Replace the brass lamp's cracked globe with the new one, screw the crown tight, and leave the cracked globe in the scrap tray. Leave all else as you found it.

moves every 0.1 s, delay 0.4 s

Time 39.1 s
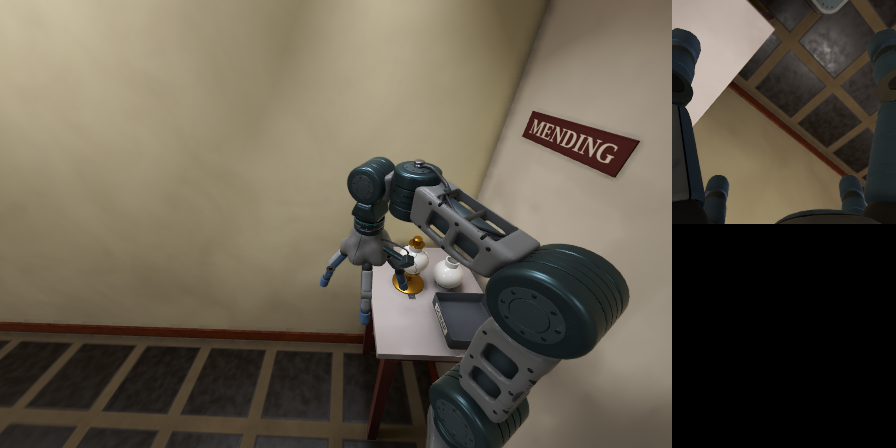C535 R515613347500600500400500507161t500407658i593500658m500593658r407500658e557557291

hold
B505500500
B519500500
B534500500
B543500500
B542500501
B532500501
B516500500
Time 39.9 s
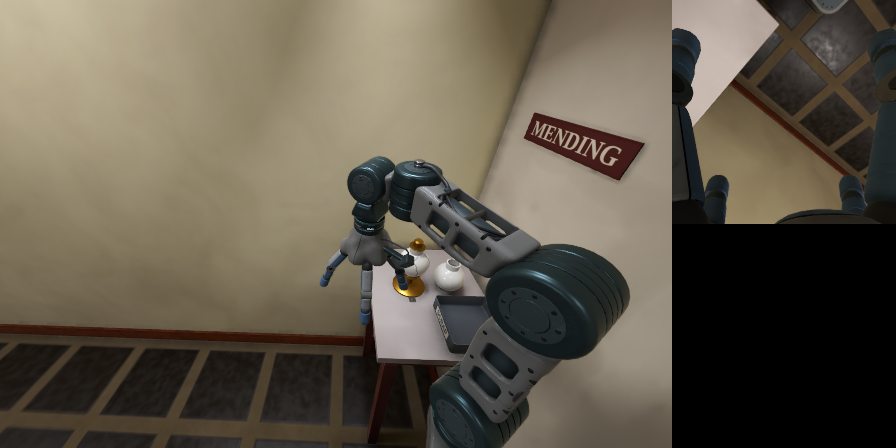C535 R515613347500600500400500506161t500407658i593500658m500593658r407500658e557557289

hold
hold
hold
hold
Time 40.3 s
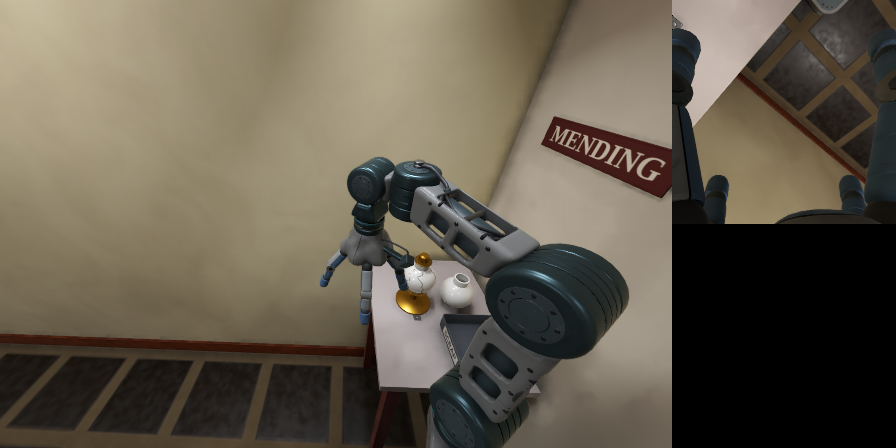C535 R515614347500600500400500506161t500407658i593500658m500593658r407500658e557557289

hold
R502500501500508500500t500503500i497500500m500497500r503500500
R504500503500518500500t500512500i488500500m500488500r512500500
R508499506500533500500
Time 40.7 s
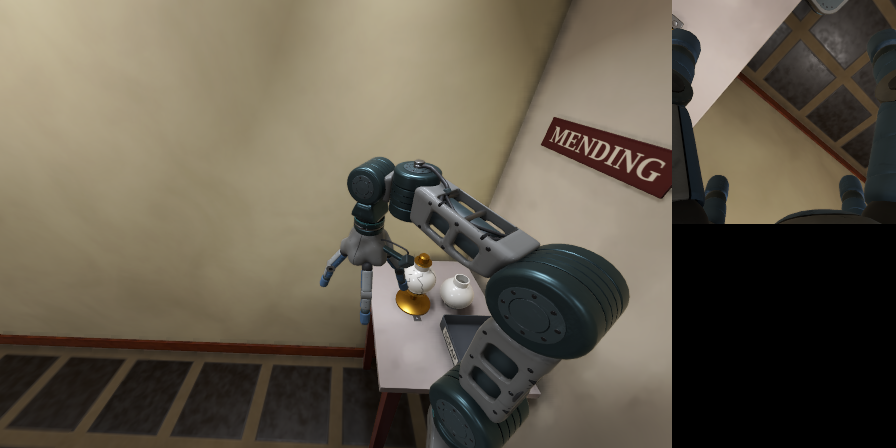C535 R515613347500600500400500506161t500407658i593500658m500593658r407500658e557557291

R512498510500546500500t500511500i489500500m500489500r511500500
R516497514500554500500t500511499i490500499m500490499r510500499
R519497516500555500500t500511500i489500500m500489500r511500500
R519496516500550500500t500511500i489500500m500489500r511500500
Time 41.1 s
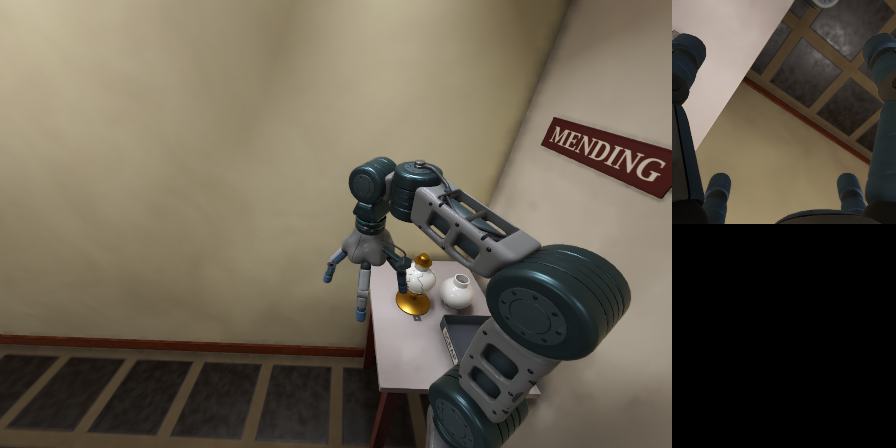C535 R516613348500600500403500524153t500414658i587500658m500586658r414500658e557557290

R519497515500544499500t500512500i489500500m500489500r511500500
R519498516500542498500t500512500i489500500m500489500r511500500e498500514
R522498519501547498500t500511500i489500500m500489500r511500500e501501519
R526498521502554497500t500512500i489500500m500489500r511500500e503502520
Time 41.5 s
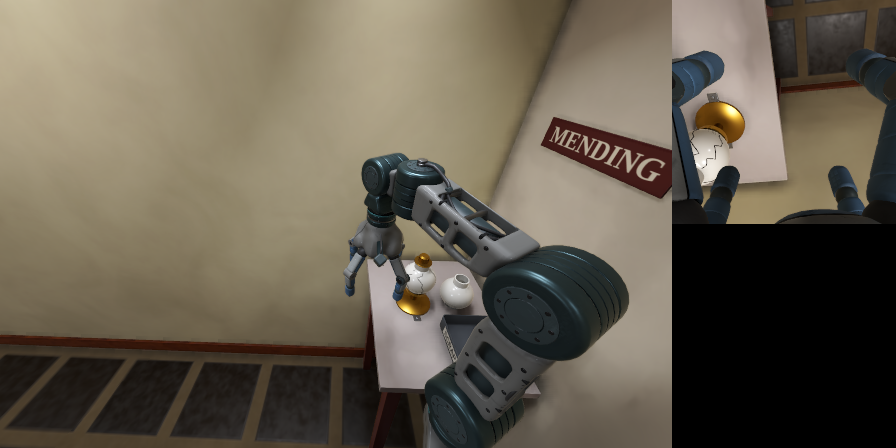C535 R523613354500600500448500585127t500428658i574500658m500574658r426500658e556557290

R529498522502560498500t500512500i489500500m500489500r511500500e504502519
R528499522501560499500t500512500i488500500m500488500r512500500e504503517
R526497522502559499500t500511500i488500500m500488500r512500500
R526496522503558499500t500505500i488500500m500488500r512500500
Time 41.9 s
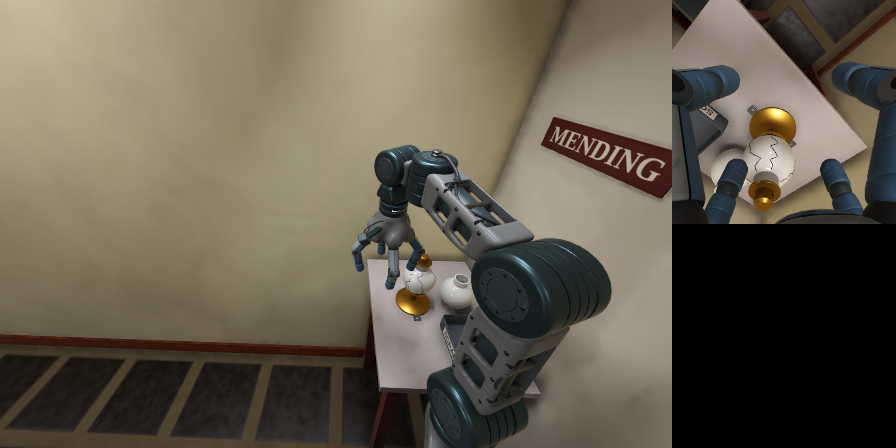C535 R531611361502600499510500600100t500442658i561500658m500561658r439500658e555557295

R527497522503558499500t500504500i494500500m500494500r506500500
R527498522502558500500t500502500i494500500m500494500r506500500
R526499522502558500500t500507499i492500498m500491498r509500498
R525500521502558500500t500502499i497500499m500497499r503500499
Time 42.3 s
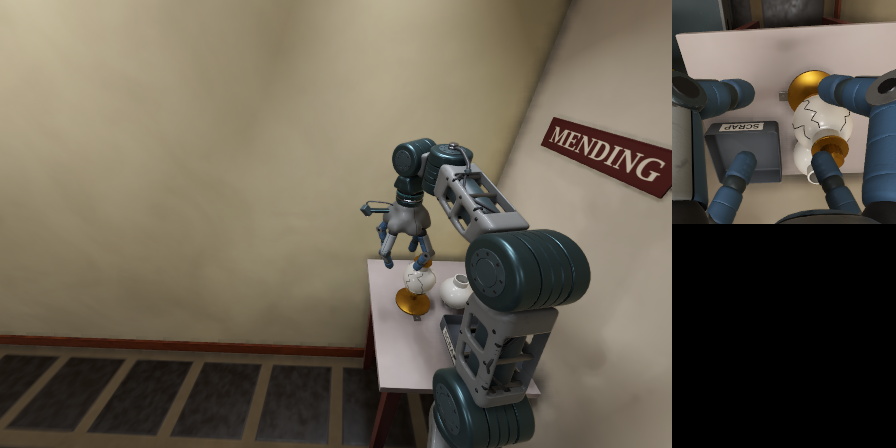C535 R543611371504600499583498555072t500457658i548500658m500548658r452500658e557558303

R524501520502558500500t500499500
R521502518502557501500
R517503515502555501500i501500501
R512502511502551501500
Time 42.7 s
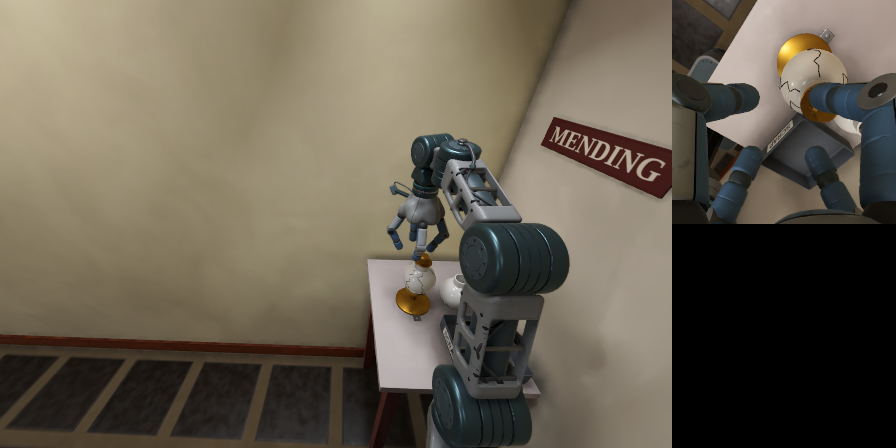C535 R555610380503600499596497473059t500461657i539500657m500539657r461500657e557560310

R508501508501538500500
R505501505500524499500
R503501502500511499500
hold
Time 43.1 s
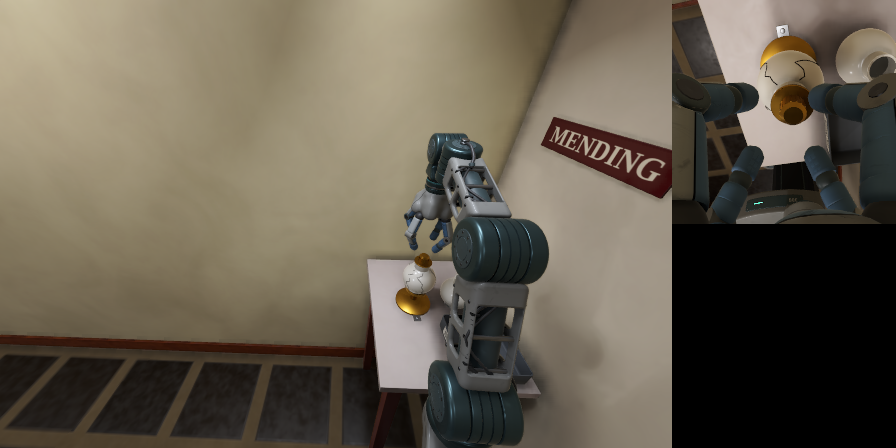C535 R563612387500600499546500411062t500459657i540500657m500540657r460500657e557562316

hold
hold
R499501495500501500500t500505500i494500500m500496501r504500501
R498503491500502500500
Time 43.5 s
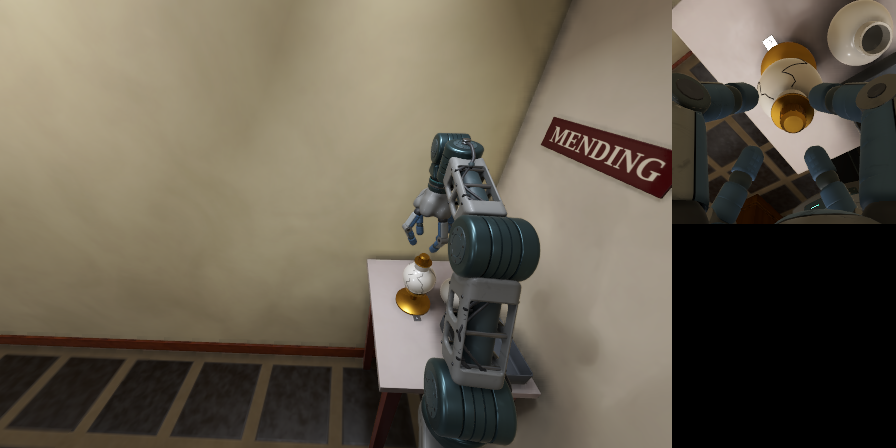C535 R565612388500600500516500401062t500459658i540500658m500540657r460500657e557563319

R498508488500503500500t500505500i494500500
R499515488500504500500i499500500m500498500r502500500
R499522492500505500500t500507498i488500496m500488496r512500496
R499525497500505500500t500505500i494500500m500494500r506500500
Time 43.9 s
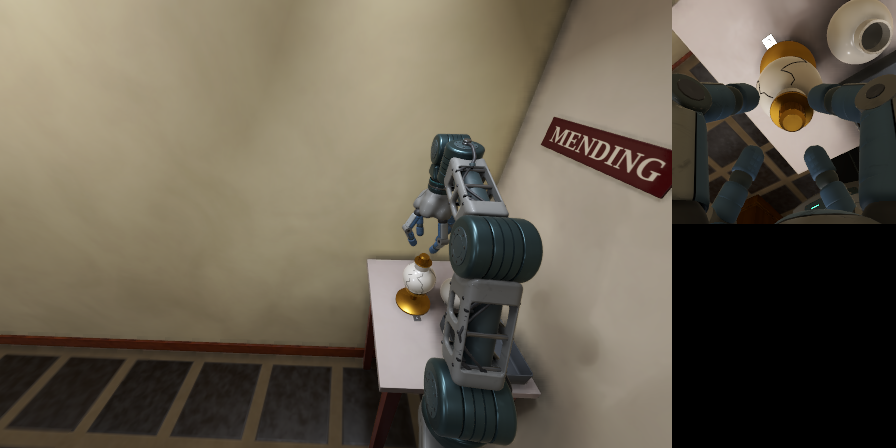C535 R565612387500600500516500401058t500461658i538500658m500538657r462500657e557563318

R499520500500504500500t500504500e495499499
R500512501t500503501i498500501m500498501r502500501
R500505500t500504500i496500500m500496500r504500500
Rt500504500i495500500m500495500r505500500
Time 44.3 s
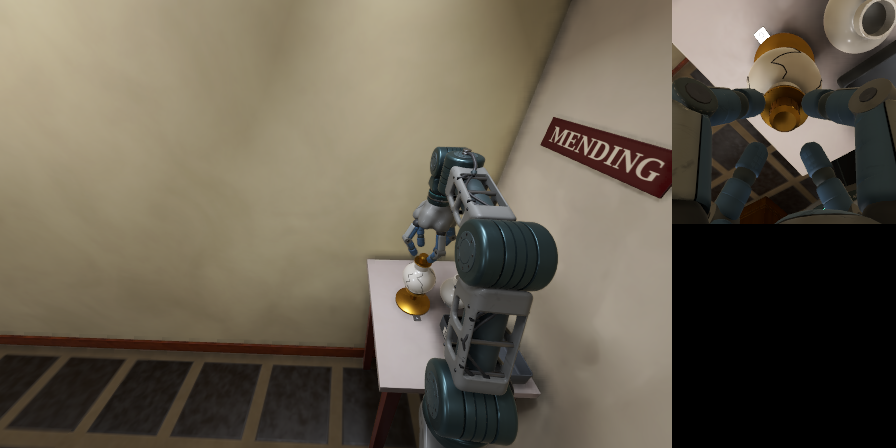C535 R564620383500600500509500400045t500468657i530500656m500531656r469500656e556560312

Rt500505500i496500500m500496500r504500500
Rt500504500i496500500m500496500r504500500
Rt500505500i495500500m500495500r505500500
Rt500505500i501500500
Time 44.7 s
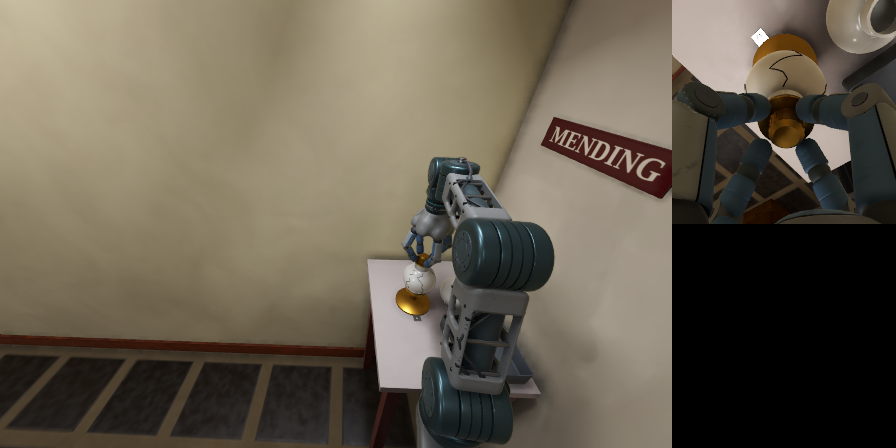C535 R564624383500600500507500400036t500472657i526500657m500527657r473500657e555560312

Rt500505500i501500500m500501500r504500500
Rt500501500i497500499m500497499r502500499
Rt500511494i480500491m500480490r518500491
Rt500518489i469500483m500469482r528500483
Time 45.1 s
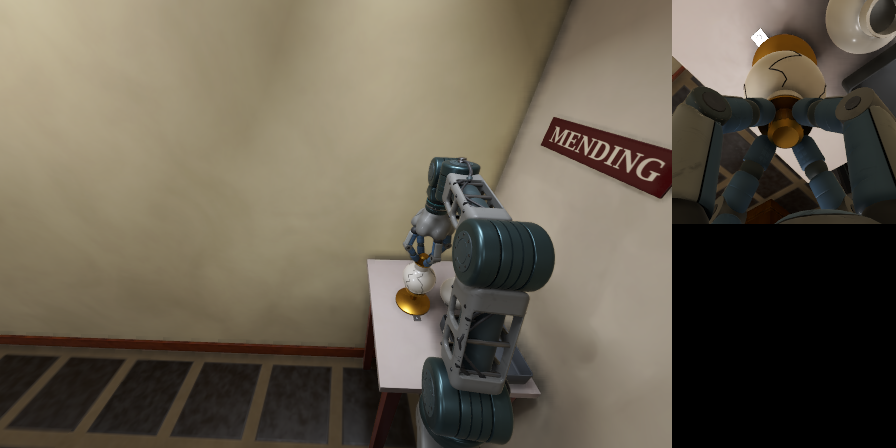C535 R564624383500600500507500400027t500478657i523500658m500524658r477500657e555560312

Rt500519489i469500482m500468481r530500482
R500500500500496500500t500520488i466500479m500465478r533500479
R500499500500489500500t500523486i463500475m500462474r536500475
R500499500500479500500t500525484i460500471m500459470r539500471
R500499500500469500500
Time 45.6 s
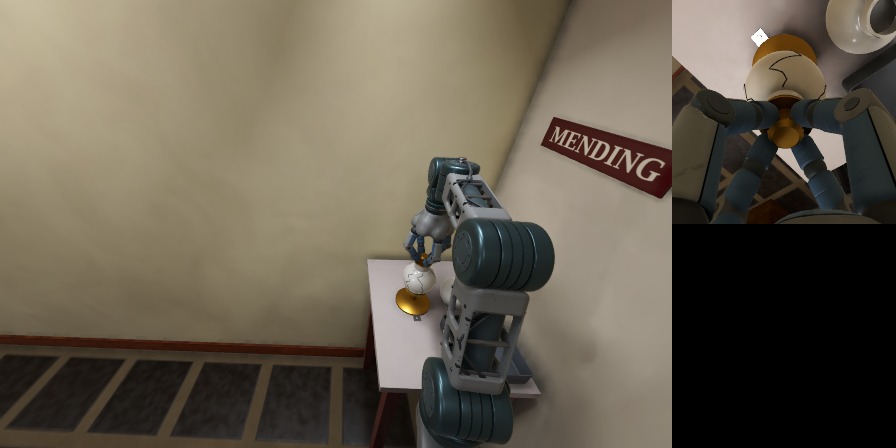C535 R564624383500600500507500400023t500481656i521500657m500522657r480500657e555560312

R500499500501459500500
R500499500501451501500
R500499500500446501500
R500499501500444500500
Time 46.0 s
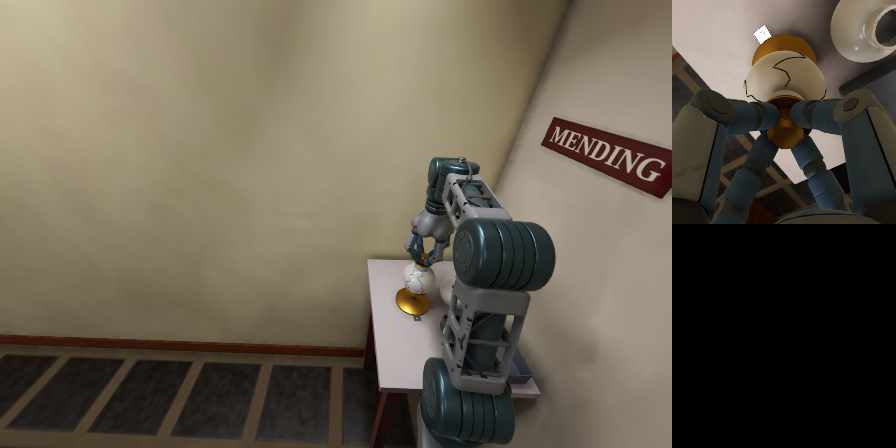C535 R564624383500600500523500403021t500481656i520500657m500521657r480500656e555560312

R500499501501444500500
R500499501501445500500
R500499501500445500500
R500499501500444500500e511503501
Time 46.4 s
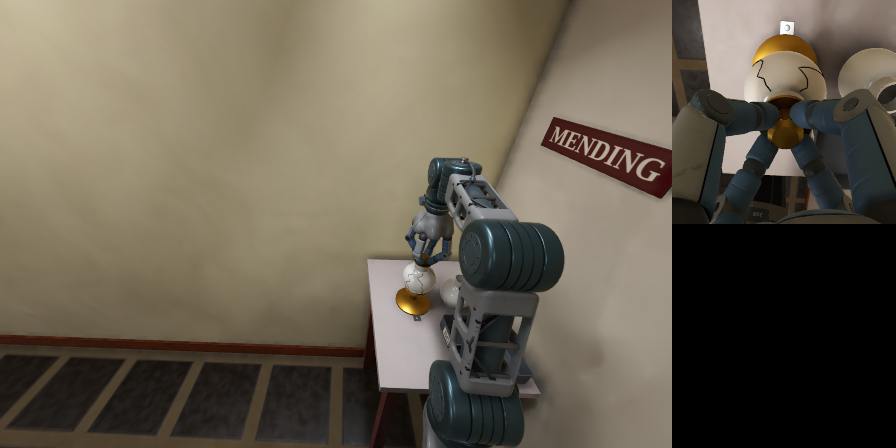C535 R564624383500600500578500438021t500481656i520500657m500521657r480500656e558560312

R500499502500444501500
R500499502500444501500
R500500502500444500500
R500500502500444500500
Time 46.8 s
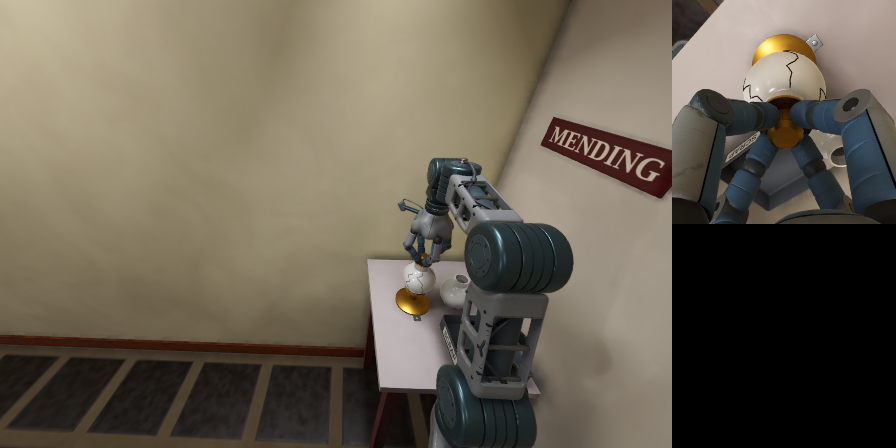C535 R564624383500600500599500514021t500481656i520500657m500521657r480500656e560561311

R499499502500445500500
R499500502500445500500
R499500502500444501500
R499500502500444501500
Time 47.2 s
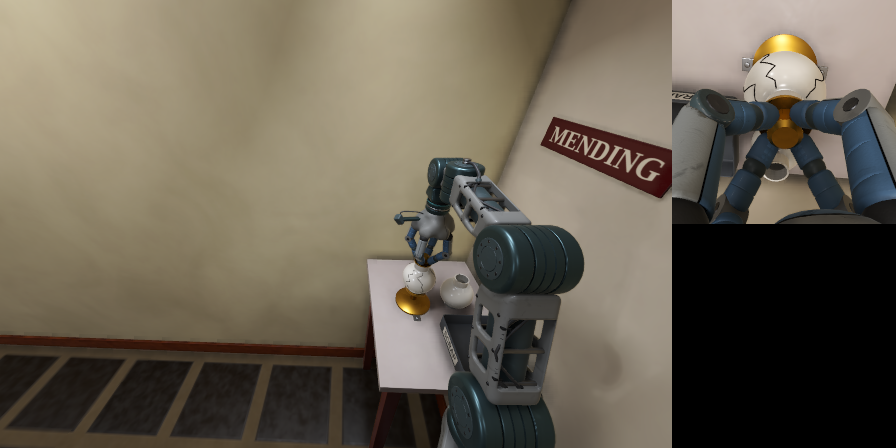C535 R564624383500600500558500582021t500481656i520500657m500521657r480500656e564562311

R499500502500444500500
R498500501501444500500i460501471m499460471r538501472
R498500501500445500500
R498500501500445500500
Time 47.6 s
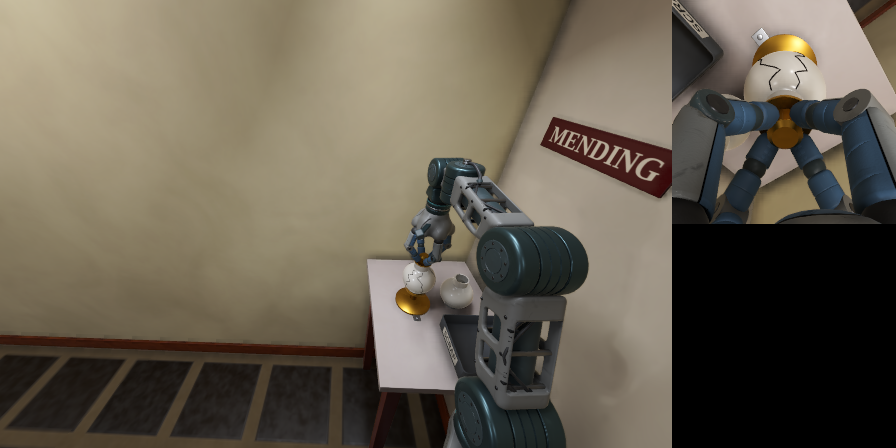C535 R564624383500600500481500598021t500481656i520500657m500521657r480500656e566563311

R498500501500445499500
R498500501501445500500
R498500500501446500500t500524485i460501471m499460471r538501472
R498500500500446500500i460501471m499460471r538501472
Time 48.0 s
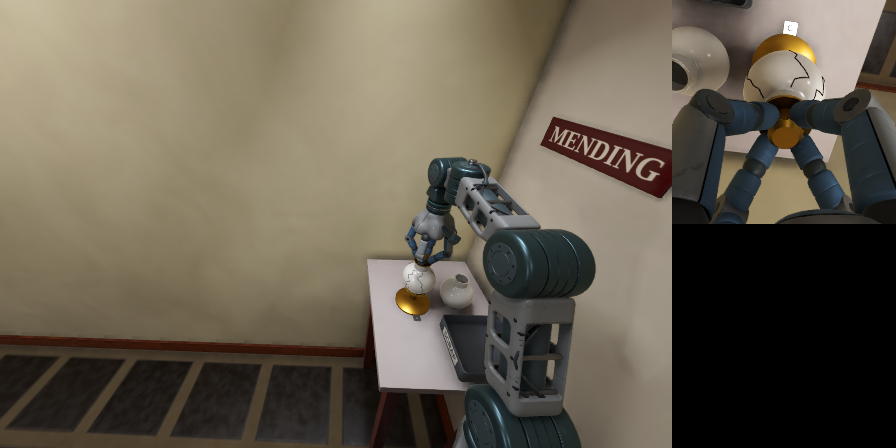C535 R564624383499600500416499554021t500481656i520500657m500521657r480500656e569564311

R498500500500445500500i460501471m499460471r538501472e501501503
R498500500500444500500i460501471m499460471r538501472
R499500500500449500500t500514492i476501486m499476486r523501486
R499500500500459500500t500501499i498500499m500498499r502500499
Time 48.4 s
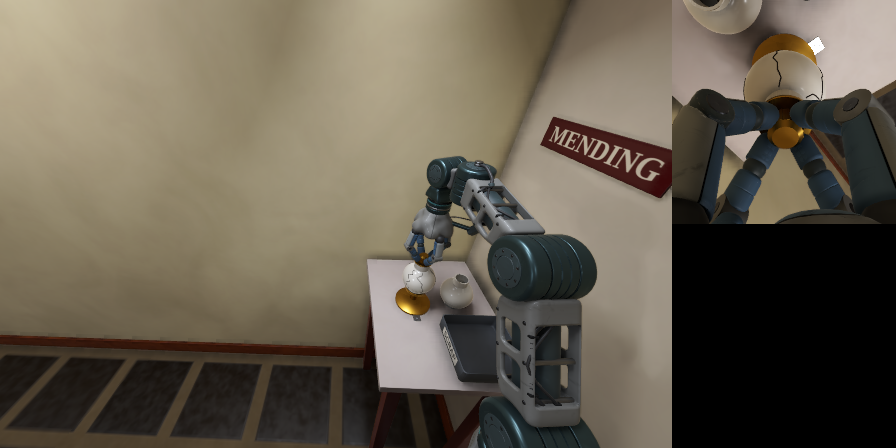C535 R564624383500600500403500478021t500481656i520500657m500521657r480500656e573567313

R499500500500472500500t500498500i502500500m500502500r498500500
R499500500500486500500t500496500i504500500m500504500r496500500
Rt500493500i507500500m500507500r492500500
Rt500491501i508500500m500508500r492500501
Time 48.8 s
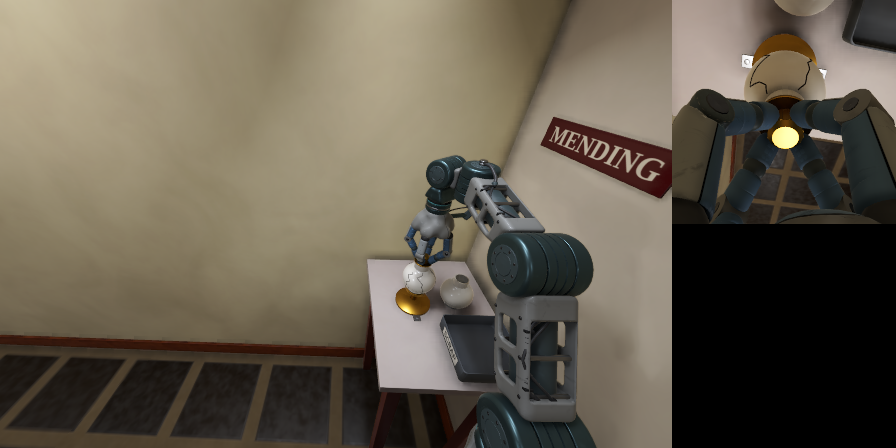C535 R564624383500600500447500415021t500481656i521500657m500521657r480500656e573568315

Rt500494501m500505500
R501500499500502500500i503500500
R501500499500512500500
R500500500500524500500i499500500r499500500
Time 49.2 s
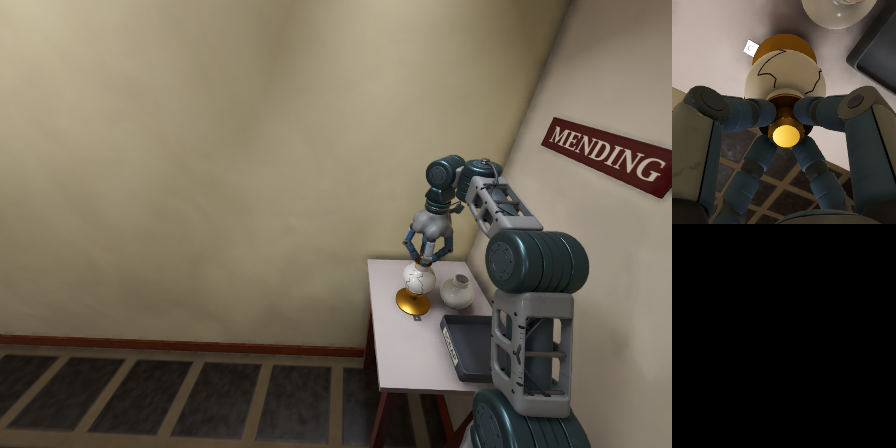C535 R564624383500600500471500404030t500476656i525500657m500525657r476500657e573568316

R500500500500538500500
R500500500500549500500
R500500500500555500500
R500500500500555500500
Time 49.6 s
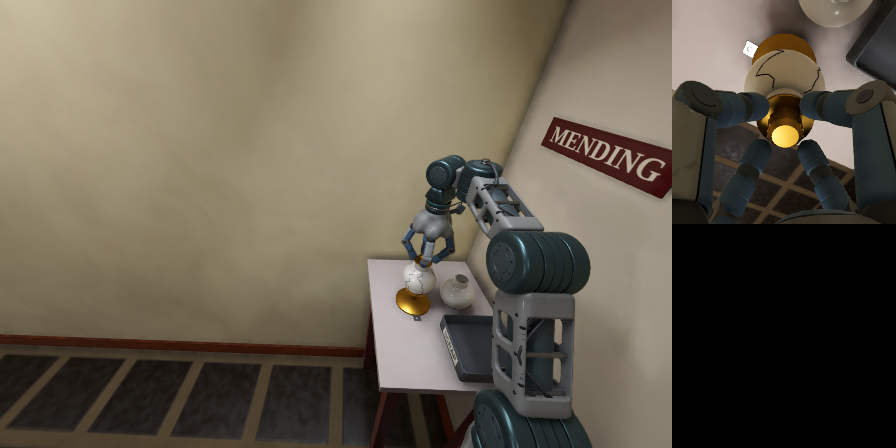C535 R564624383500600500465500407041t500470657i531500658m500530657r471500658e573568316

R499499500500555500500
R500499500500555500500
R500499500500555500500
R500499501500555499500
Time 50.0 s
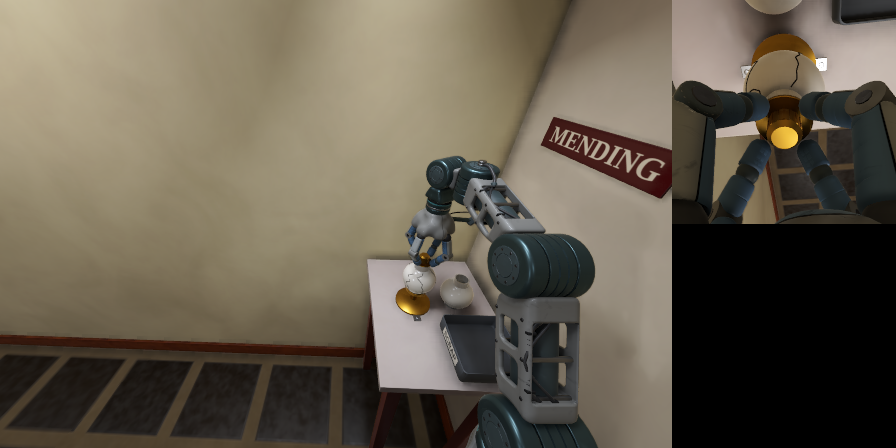C535 R564624383500600500414500448041t500470657i530500657m500530657r470500658e573567314

R500499500500555500500
R500500500500555500500e494495500
R500500500500555500500
R499500500500555500500
